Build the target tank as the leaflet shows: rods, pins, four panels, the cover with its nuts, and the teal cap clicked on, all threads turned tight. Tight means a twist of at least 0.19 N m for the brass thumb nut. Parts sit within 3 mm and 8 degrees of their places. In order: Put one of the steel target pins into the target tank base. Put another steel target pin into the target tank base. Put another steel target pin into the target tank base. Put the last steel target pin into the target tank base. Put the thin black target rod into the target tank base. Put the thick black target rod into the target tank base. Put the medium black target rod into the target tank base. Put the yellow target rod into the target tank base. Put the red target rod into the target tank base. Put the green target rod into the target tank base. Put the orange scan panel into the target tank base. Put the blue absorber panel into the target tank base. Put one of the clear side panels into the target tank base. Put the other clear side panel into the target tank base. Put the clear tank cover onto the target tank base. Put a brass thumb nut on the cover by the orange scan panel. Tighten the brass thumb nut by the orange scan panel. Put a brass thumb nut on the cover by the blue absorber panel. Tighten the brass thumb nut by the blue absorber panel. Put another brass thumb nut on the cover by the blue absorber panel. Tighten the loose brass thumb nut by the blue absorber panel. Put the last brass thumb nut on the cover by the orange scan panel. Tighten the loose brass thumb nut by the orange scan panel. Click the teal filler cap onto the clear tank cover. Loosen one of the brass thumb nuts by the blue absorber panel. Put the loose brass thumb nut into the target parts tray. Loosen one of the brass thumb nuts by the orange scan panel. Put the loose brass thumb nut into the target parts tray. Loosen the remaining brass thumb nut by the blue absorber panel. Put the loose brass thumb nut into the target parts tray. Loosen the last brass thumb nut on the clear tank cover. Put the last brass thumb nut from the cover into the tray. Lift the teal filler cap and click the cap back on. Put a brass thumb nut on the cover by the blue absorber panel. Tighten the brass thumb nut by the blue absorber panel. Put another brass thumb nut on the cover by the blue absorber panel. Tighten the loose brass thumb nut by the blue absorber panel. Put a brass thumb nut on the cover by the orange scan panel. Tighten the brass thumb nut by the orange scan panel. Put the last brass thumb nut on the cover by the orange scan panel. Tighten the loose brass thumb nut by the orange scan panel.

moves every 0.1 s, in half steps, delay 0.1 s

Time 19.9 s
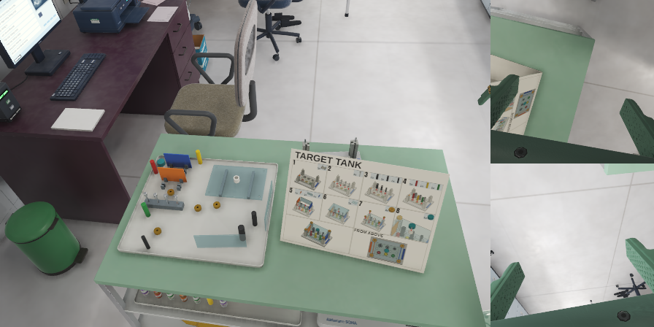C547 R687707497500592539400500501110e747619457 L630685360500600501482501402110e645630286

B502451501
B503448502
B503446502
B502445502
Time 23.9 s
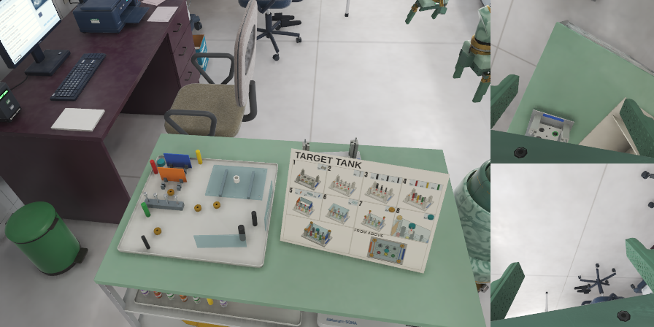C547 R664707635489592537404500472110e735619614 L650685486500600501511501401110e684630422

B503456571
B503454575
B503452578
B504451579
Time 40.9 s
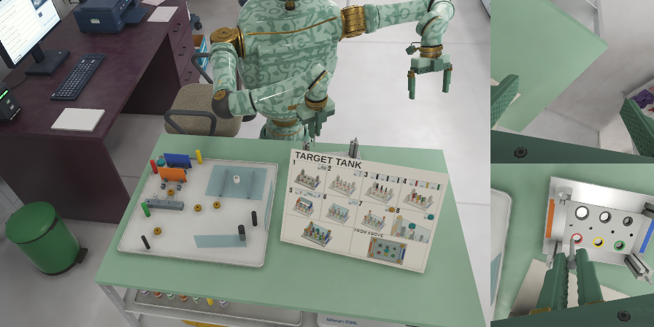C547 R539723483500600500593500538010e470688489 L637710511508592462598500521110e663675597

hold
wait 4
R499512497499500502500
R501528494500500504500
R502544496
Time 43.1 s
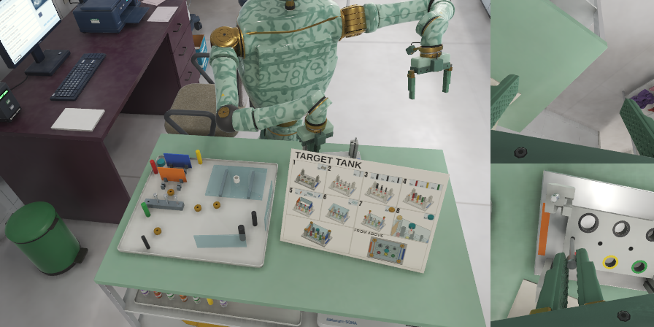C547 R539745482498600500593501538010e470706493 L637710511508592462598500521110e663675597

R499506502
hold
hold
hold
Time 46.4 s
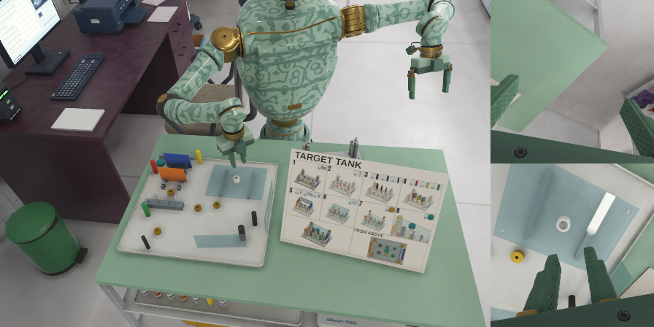C547 R473735467500600500587500549026e418702510 L637710511508592462598500521110e663675597

R395500477499496502500e462498538
R396498478499494502500e468496534
R396498478499494502500e471496531
R396500478497494501500e478498526
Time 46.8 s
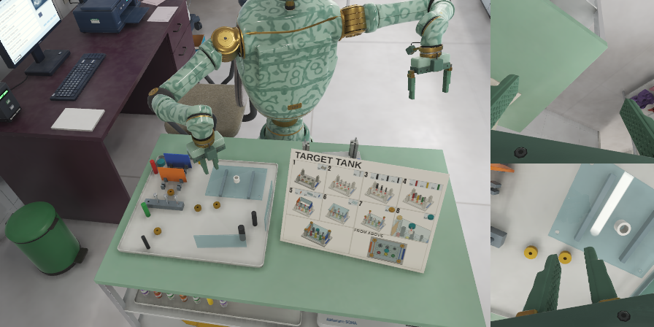C547 R450735462500600500585500553026e410702518 L637710511508592462598500521110e663675597

R397500476e484500522
R396500478499496502500e490500513
R398500478499494502500e495502507
R403500478499494502500e502506501
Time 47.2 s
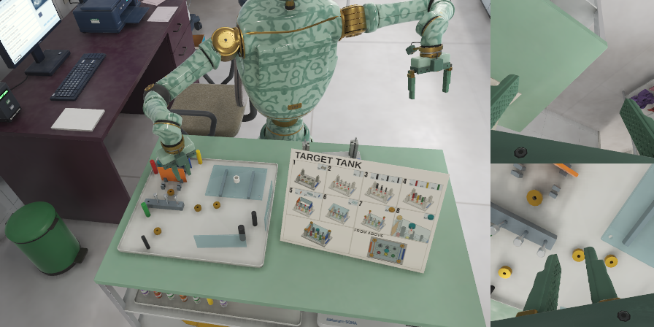C547 R427735457500600500583500556026e406701523 L637710511508592462598500521110e663675597

R407504478499496502500e508504492
R423522482499496502500e511514494
R441538486497496501500
R469542491
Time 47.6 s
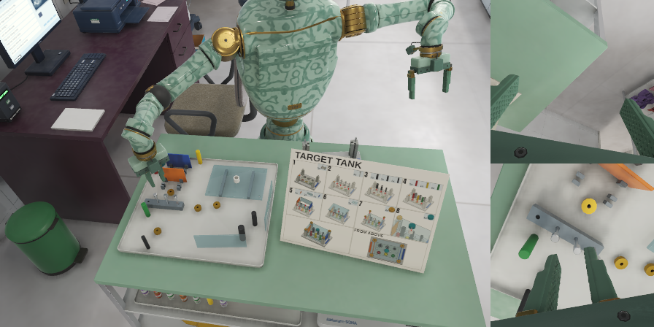C547 R408737453500600500581499559026e407703522 L637710511508592462598500521110e663675597

R489534495
R498520499499500502500
hold
hold
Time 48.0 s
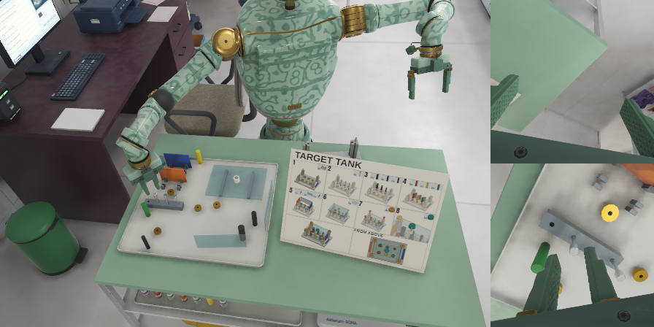C547 R403744452500600500580500560026e409707522 L637710511508592462598500521110e663675597

hold
hold
hold
R503512499
R504524500
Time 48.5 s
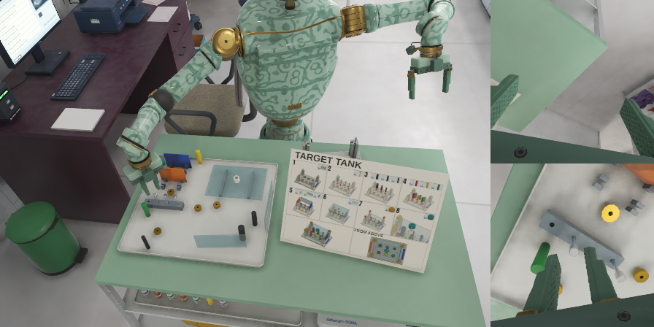C547 R403745452500600500580500560026e409707522 L637710511508592462598500521110e663675597

R504528502
R500524500
R500520500
R500514500
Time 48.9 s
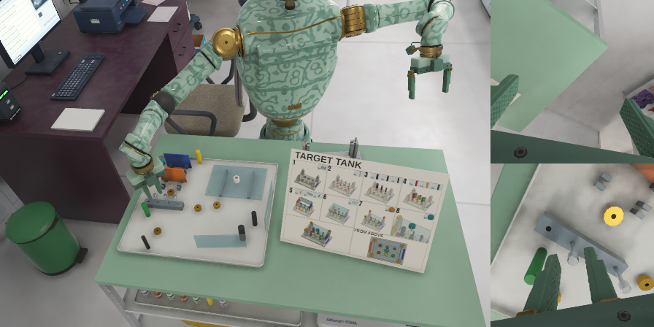C547 R404750452500600500580500560026e409709523 L637710511508592462598500521110e663675597

R502506501
hold
hold
R497500501500500500473
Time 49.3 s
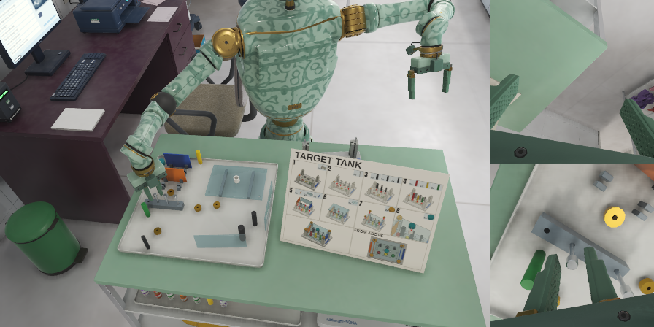C547 R404752452500600500580500560026e410710523 L637710511508592462598500521110e663675597

hold
R500498500
hold
R500496500
R499484502
R499468502
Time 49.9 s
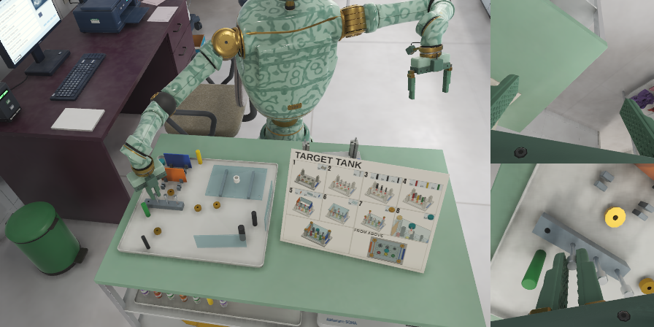C547 R404752452500600500580500560010e410710523 L637710511508592462598500521110e663675597

R502448501
R501432503
R501416503
R506410502
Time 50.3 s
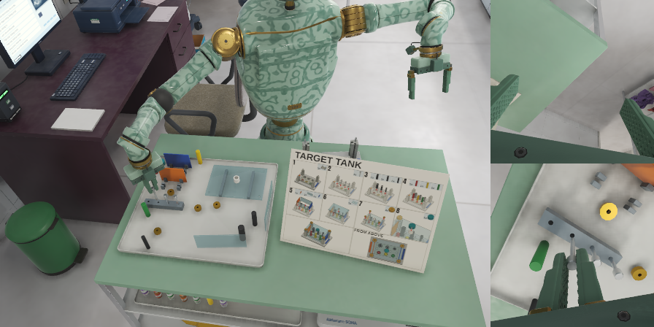C547 R404741452500600500580501560010e408705522 L637710511508592462598500521110e663675597

R520416504e488444493
R541430511e486446498
R565458517e488468508
R584482518
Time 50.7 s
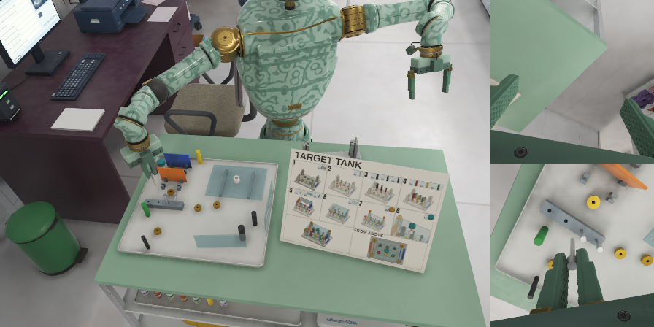C547 R408724453499600499580501560010e405694521 L637710511508592462598500521110e663675597

R596496519
R604500522503498499500
R605500523
R608500522
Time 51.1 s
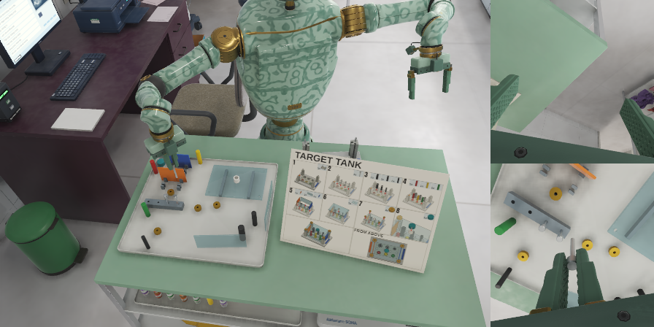C547 R428722457499600499580501560010e405691521 L637710511508592462598500521110e663675597

R608502522
R608502522
R606500521
R606498521
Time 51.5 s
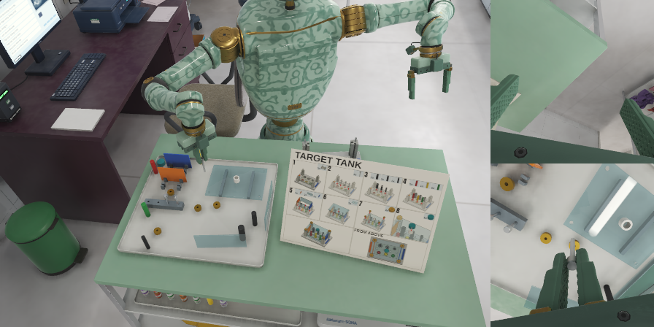C547 R450722461499600499580501560010e409691516 L637710511508592462598500521110e663675597

R605500523501500498500
R605500523
R605498523501500498500
R605498523
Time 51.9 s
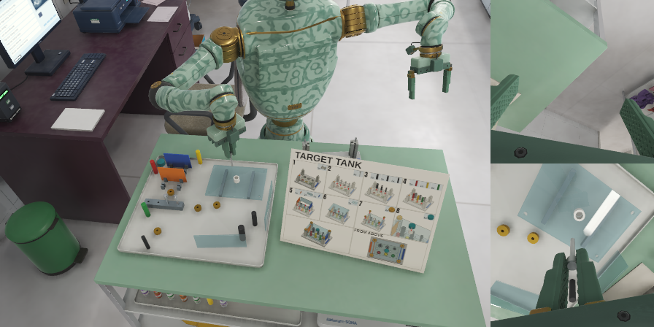C547 R473722466499600499580501560010e418689507 L637710511508592462598500521110e663675597

R605500523501500498500e569498455
R604498521e575500458
R605498523e580498460
R604498522
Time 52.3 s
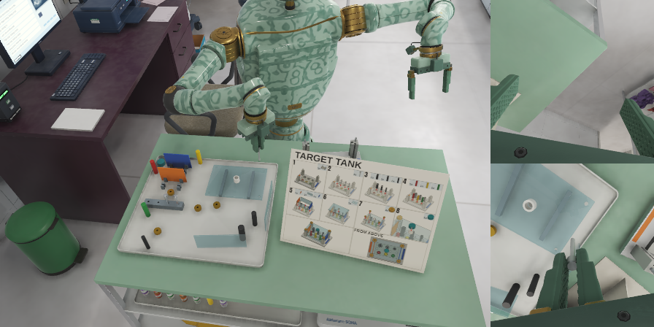C547 R496722471499600500580501560010e432688498 L637710511508592462598500521110e663675597

R602500522
R602500522501500498500
R605498523e594496479
R605498523e598500485
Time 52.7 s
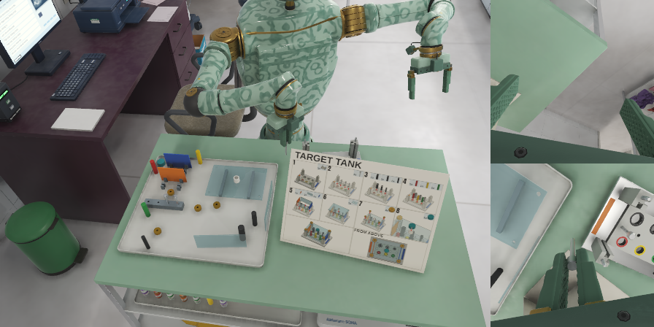C547 R518722475499600500580501560010e450686491 L637710511508592462598500521110e663675597

R600498521500500500500e595498492
R596500519
R582512517
R564528512
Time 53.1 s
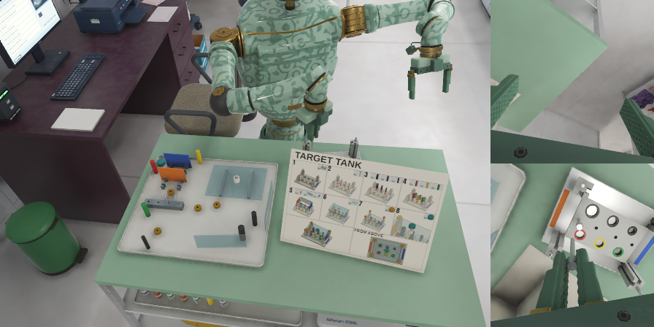C547 R540722480498600500580502560010e471685489 L637710511508592462598500521110e663675597

R539546506
R516560503e514558508
R502566501
R500566500
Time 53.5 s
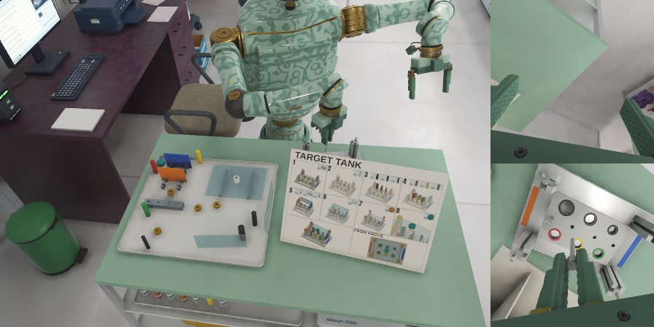C547 R549731482498600500580501560010e480692491 L637710511508592462598500521110e663675597

R498552499
R500538500
R500518500
hold
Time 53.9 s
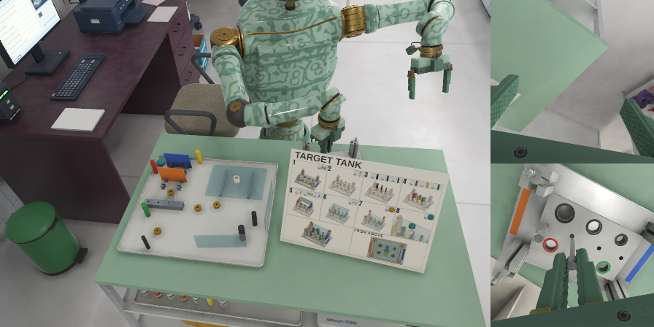C547 R549743482498600500580501560010e480701492 L637710511508592462598500521110e663675597

hold
R497506501496500498500
R496512500494500499500
R497514501
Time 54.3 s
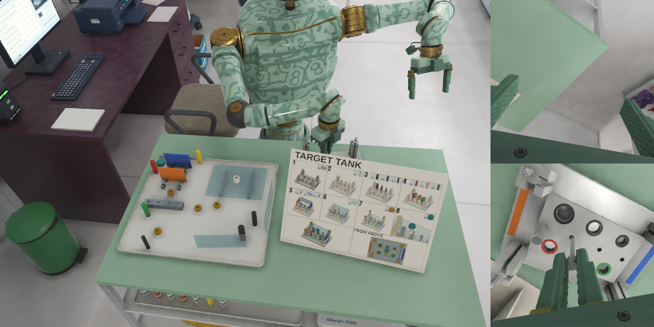C547 R549744482499600499580502560010e479702493 L637710511508592462598500521110e663675597

R499512502
hold
hold
hold
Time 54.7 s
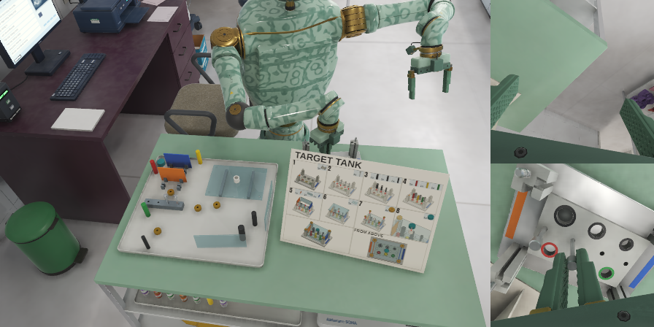C547 R549747482499600497580503560010e479704493 L637710511508592462598500521110e663675597

R499504502
R500508500
R500508500
R499506502500500500510
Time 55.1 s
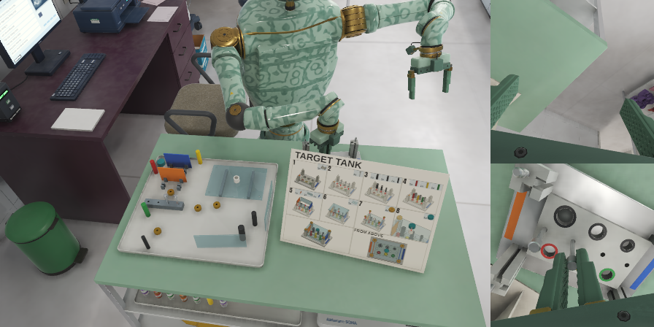C547 R549748482499600497580503560010e479704493 L637710511508592462598500521110e663675597

R497504501500500500508
hold
R500498500
R500496500
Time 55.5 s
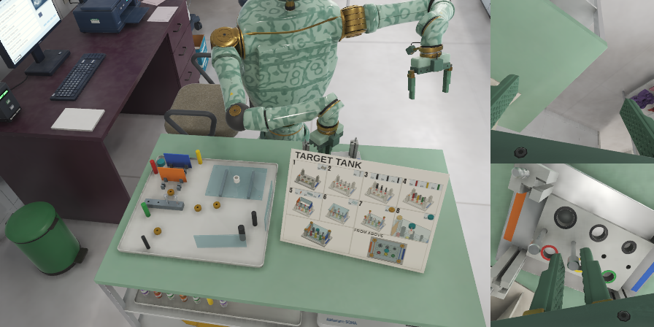C547 R549748482499600497580503560018e479705493 L637710511508592462598500521110e663675597

R500484500e502496501
R499468502500500500508
R497450503
R487442499
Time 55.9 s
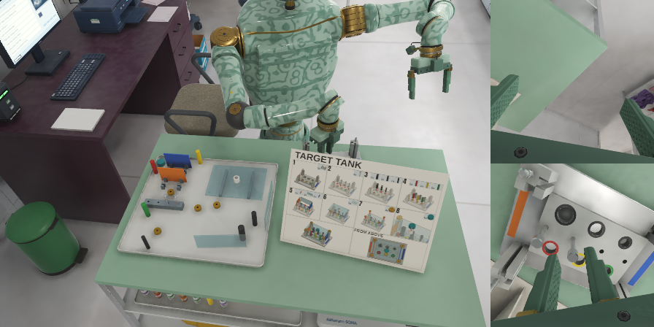C547 R549744482499600497580503560026e479703493 L637710511508592462598500521110e663675597

R468454493
R446472488
R423488482e428500495
R406496480e414508503
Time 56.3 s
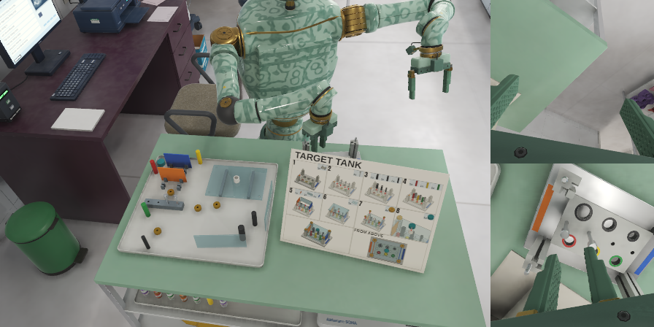C547 R541735480499600497580503560026e473696491 L637710511508592462598500521110e663675597

R398500478e405508508
R396500478e405506514
R395502477e407506519
R393500476e408504526
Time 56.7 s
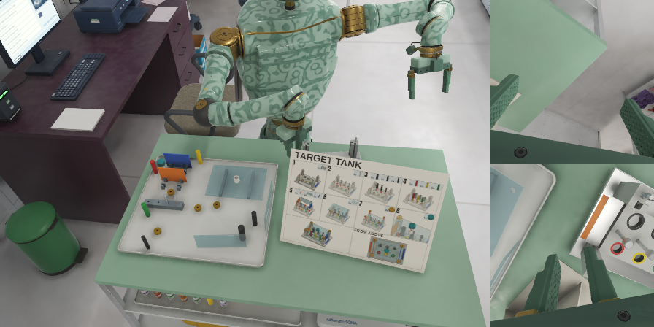C547 R519735475499600497580502560026e453697492 L637710511508592462598500521110e663675597

R393500476502500501500e413504530
R395500477e420504535
R396500478e425504538
R395500475
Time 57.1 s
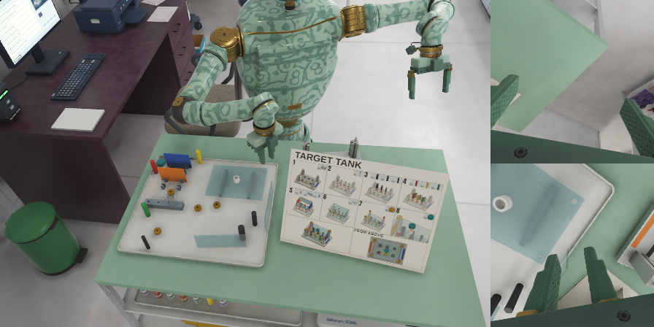C547 R496735470500600498580501560026e434699498 L637710511508592462598500521110e663675597

R395500475
R395500475
R395500477
R395498477e451500542
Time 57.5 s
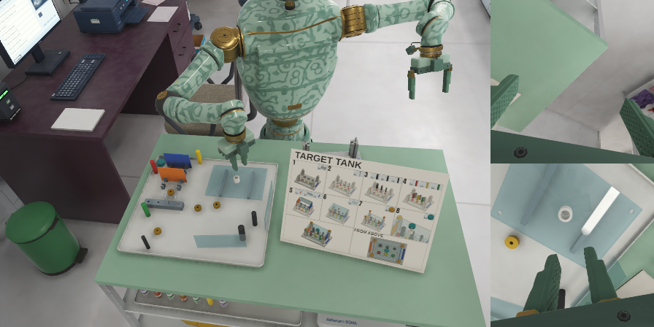C547 R474735464500600499580501560026e420698507 L637710511508592462598500521110e663675597

R393498476500500500500e459502541
R396500478
R396500478
R396500478
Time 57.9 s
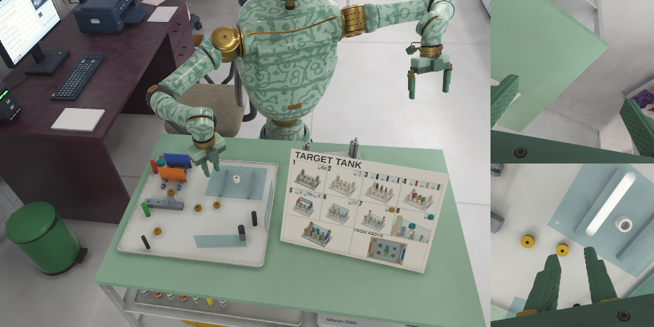C547 R451735459500600500580500560026e411698516 L637710511508592462598500521110e663675597

R395500475
R397500476
R399500477
R407504478
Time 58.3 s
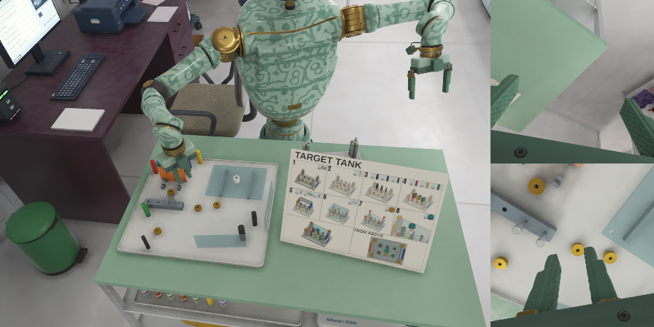C547 R428735454500600500580500560026e406696521 L637710511508592462598500521110e663675597

R423520482
R441538486
R466542492
R488536497e505522498
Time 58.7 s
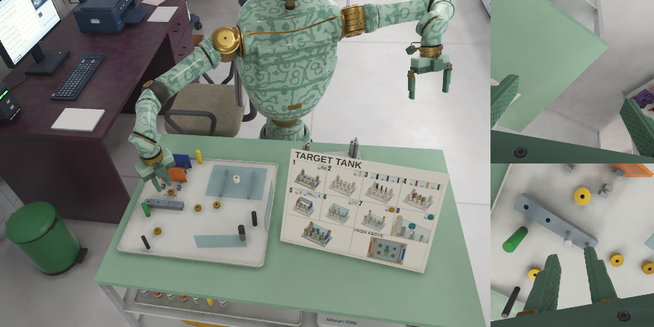C547 R413741451501600500580499560026e406697522 L637710511508592462598500521110e663675597

R499520497
hold
hold
R501500503
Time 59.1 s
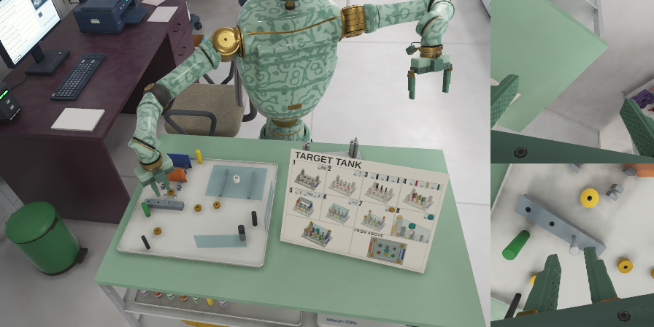C547 R412745450500600500580500560026e406700522 L637710511508592462598500521110e663675597

hold
R502502501
R502518501
R502534501
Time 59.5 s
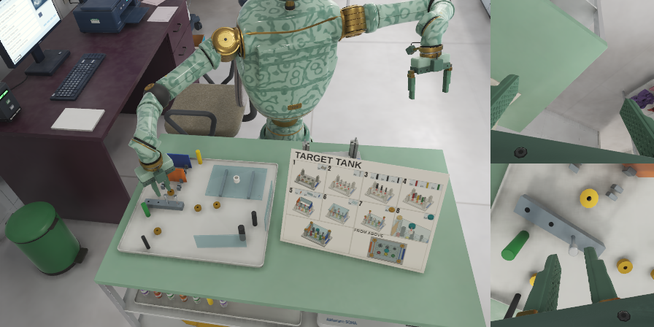C547 R412745450500600500580500560026e406700522 L637710511508592462598500521110e663675597

R502534501
R502524501
R500512500
R499504502
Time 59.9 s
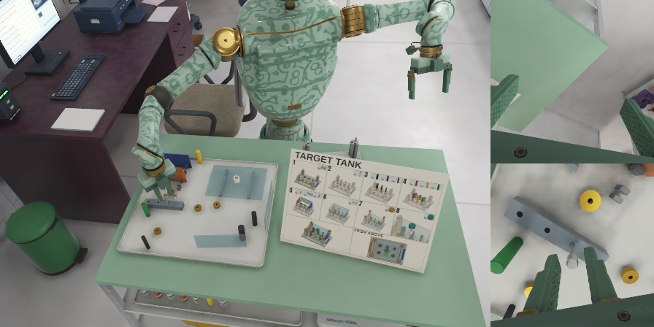C547 R413752451500600500580500560026e407703522 L637710511508592462598500521110e663675597

hold
R500498500500500500473
hold
hold
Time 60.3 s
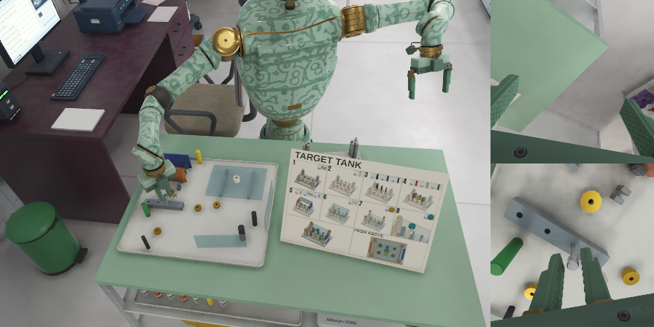C547 R413752451500600500580500560011e407703523 L637710511508592462598500521110e663675597

hold
R501496503
R501484503
R499466502
R499446502
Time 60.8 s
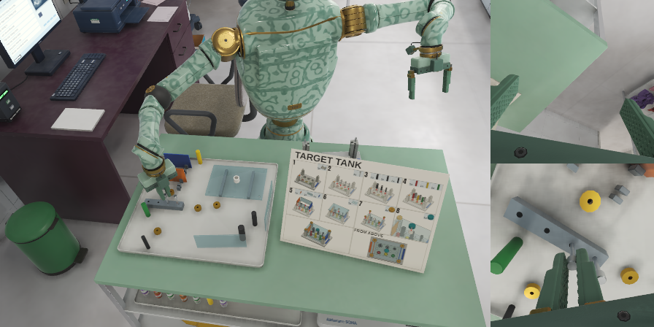C547 R413751451500600500580500560010e407702523 L637710511508592462598500521110e663675597

R499430502
R501416503
R506408502
R524416506
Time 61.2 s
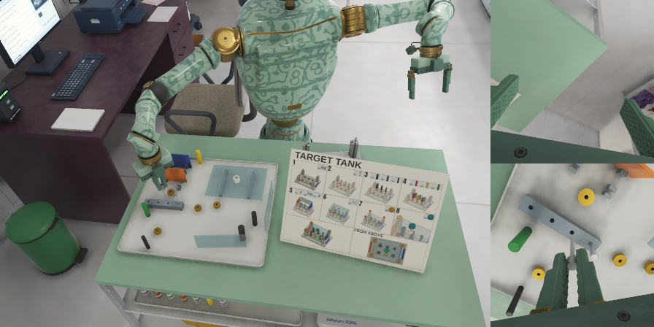C547 R413736451500600500580500560010e406697521 L637710511508592462598500521110e663675597

R544434510
R567460516
R585484519
R597496522
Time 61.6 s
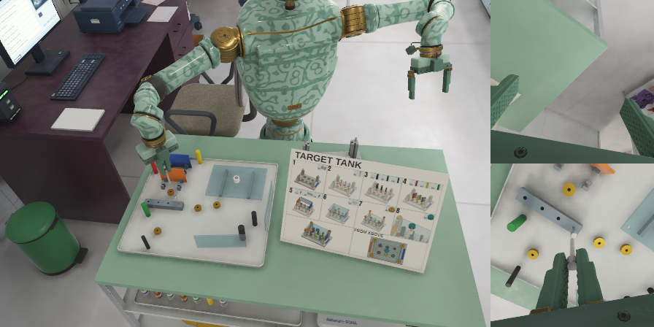C547 R422722452499600499580501560010e406690520 L637710511508592462598500521110e663675597

R605498523
R607500524503500499500
R608502522
R606500521e531504468
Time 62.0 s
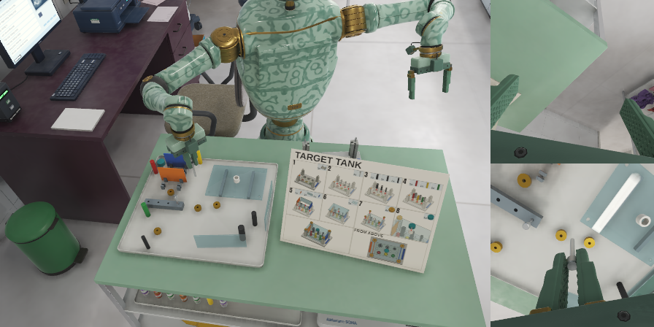C547 R443722457499600499580501560010e408689516 L637710511508592462598500521110e663675597

R607500524e537506464
R607500524
R607500524
R605500523
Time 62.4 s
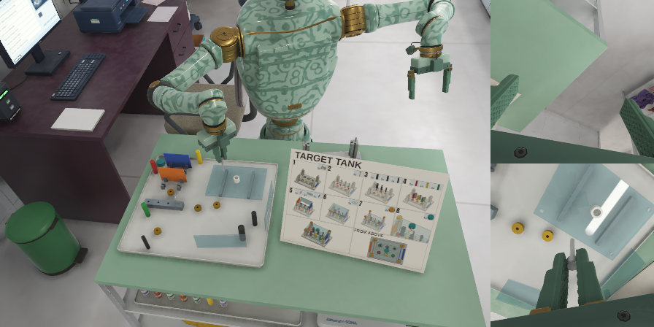C547 R466722462499600500580501560010e416690509 L637710511508592462598500521110e663675597

R605500523
R605498523501500498500e566496457
R605498523e572500459
R605500523e575496462
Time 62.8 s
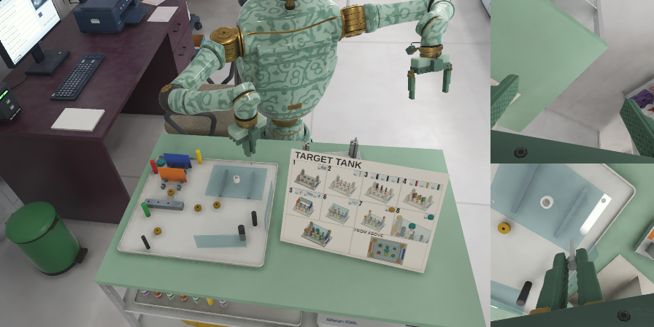C547 R489722466499600500580501560010e428688500 L637710511508592462598500521110e663675597

R606498521e580492467
R605498523e584494471
R605498523500500500500e589494475
R604500522e591494480
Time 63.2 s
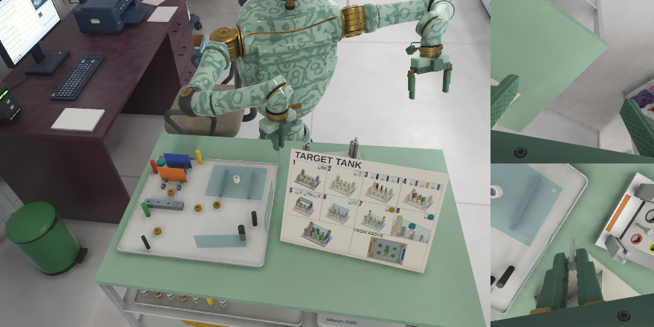C547 R512722471499600500580501560010e446687492 L637710511508592462598500521110e663675597

R604500522e591496486
R604498521e595496492
R604498522501500498500e596496500
R604500522e597496507
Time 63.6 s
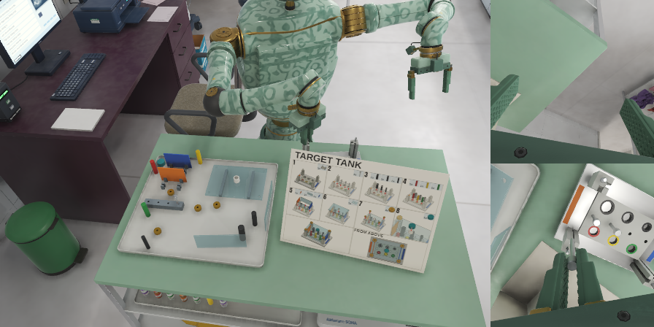C547 R534722476498600500580502560010e466685489 L637710511508592462598500521110e663675597

R598502520e593498511
R585512519e581508515
R568524514e565520517
R541544506
